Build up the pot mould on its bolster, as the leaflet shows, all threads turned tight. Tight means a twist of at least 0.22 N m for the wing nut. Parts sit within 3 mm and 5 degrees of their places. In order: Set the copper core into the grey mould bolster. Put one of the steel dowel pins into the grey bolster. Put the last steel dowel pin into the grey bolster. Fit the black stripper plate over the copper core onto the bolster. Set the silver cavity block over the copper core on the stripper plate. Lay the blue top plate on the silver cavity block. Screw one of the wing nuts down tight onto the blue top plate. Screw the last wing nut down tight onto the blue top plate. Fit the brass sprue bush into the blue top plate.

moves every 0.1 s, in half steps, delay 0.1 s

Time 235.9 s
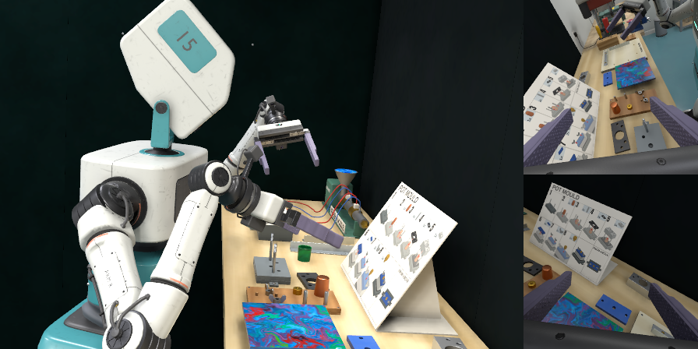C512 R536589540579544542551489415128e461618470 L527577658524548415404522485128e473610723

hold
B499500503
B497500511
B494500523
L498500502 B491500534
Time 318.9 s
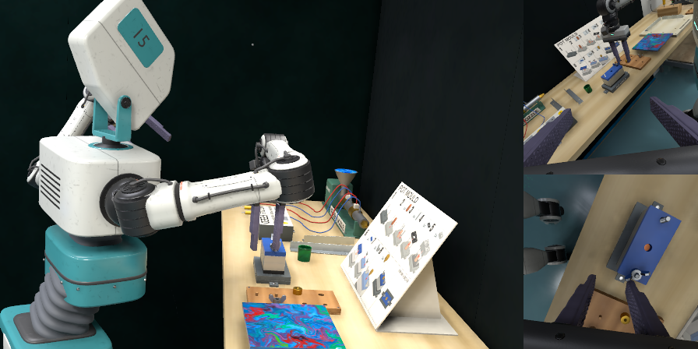C512 R511627627500600500593500536050e520564553 L425577703577548458443522421128e341610709

R504500502
R526500493
R543500499
R552500518
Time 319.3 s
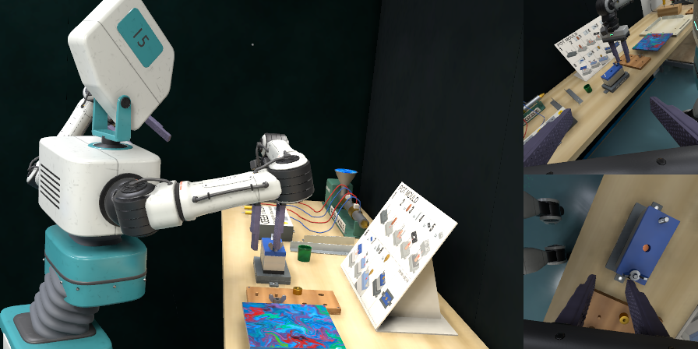C512 R515626627500600500593500536050e521565552 L425577703577548458443522421128e341610709

R540500534
R513502540
R496502534
hold
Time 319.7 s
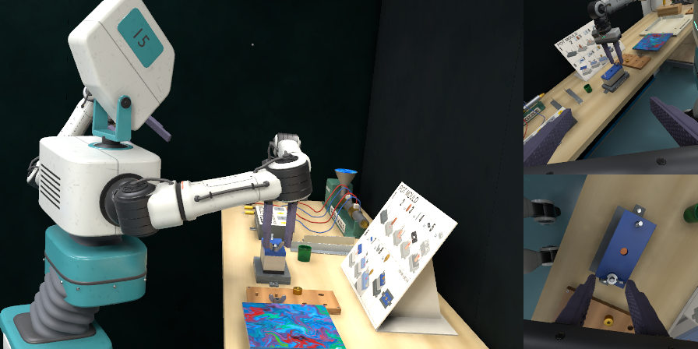C512 R520627635500600500593500536050e520565560 L425577703577548458443522421128e341610709

R498498504
hold
hold
R500502500
R501502499500500500460
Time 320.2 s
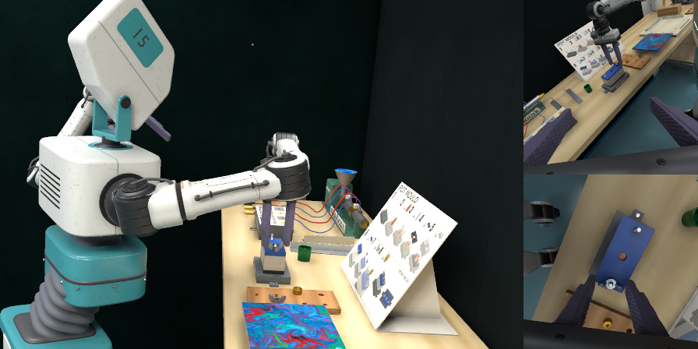C512 R520626635500600500593500536050e520565560 L425577703577548458443522421128e341610709

R501502499500500500460
R500500500500500500460
hold
hold
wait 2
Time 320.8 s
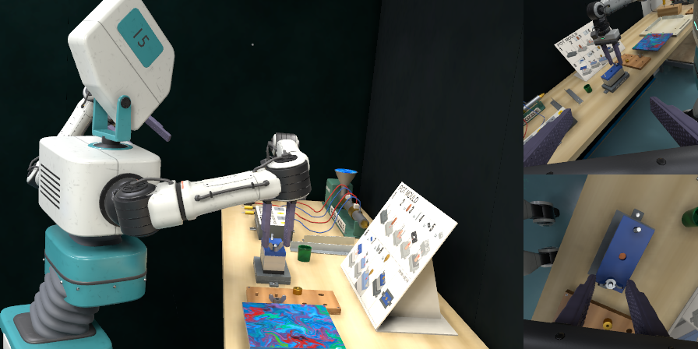C512 R520627635500600500593500536050e520565560 L425577703577548458443522421128e341610709

R500500500500500500460
R500500500500500500490
R500500500500500500490
R500500500500508500490
R500500500500544500500
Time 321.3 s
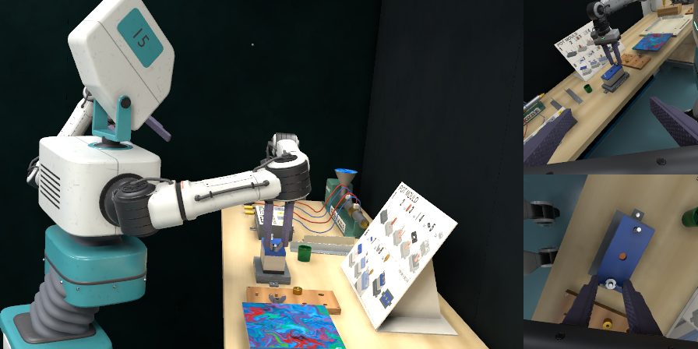C512 R520627635500600500593500536040e520565560 L425577703577548458443522421128e341610709

R500500500500584500500
R500500500500602500500
R500500500500604500500e496482498
R500500500500606500500
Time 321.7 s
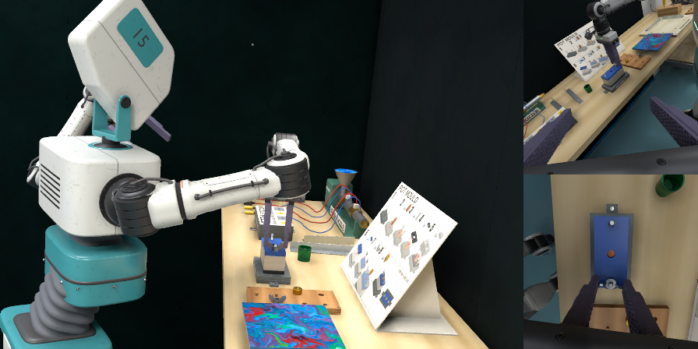C512 R520627635500600500597500475040e519563560 L425577703577548458443522421128e341610709

R500500500500606500500
R500500500500606500500
R500500500500606500500
R500500500500604500500
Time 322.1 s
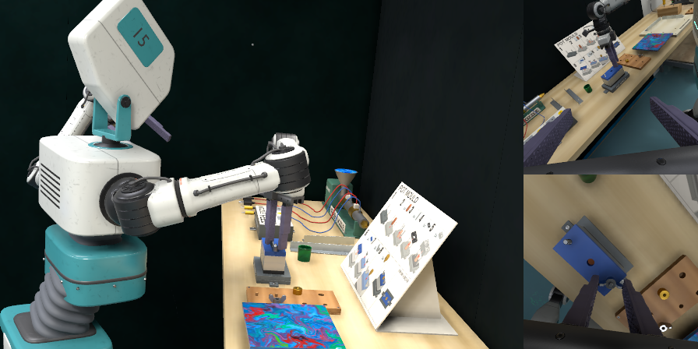C512 R520627635500600500550500413040e518560560 L425577703577548458443522421128e341610709

R500500500500598500500
R500500500500562500500
R500500500500524500500
R500500500500508500500
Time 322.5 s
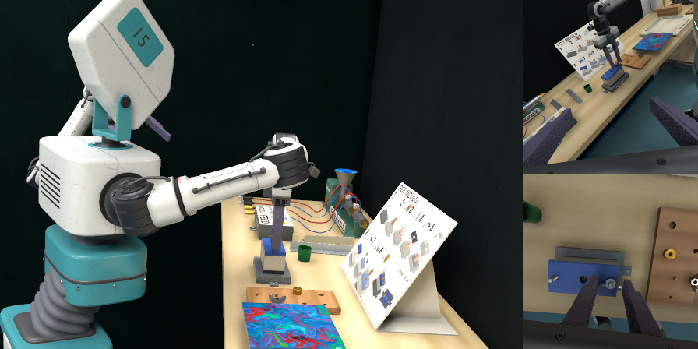C512 R520627635500600500498500400040e518559560 L425577703577548458443522421128e341610709

hold
hold
R500500500500504500512
hold
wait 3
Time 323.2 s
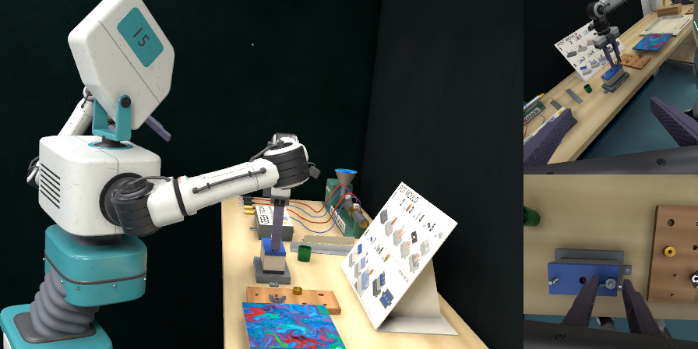C512 R520627635500600500496500400046e518559560 L425577703577548458443522421128e341610709

hold
R500498500
R500488500e494488503
R500474500500498500500
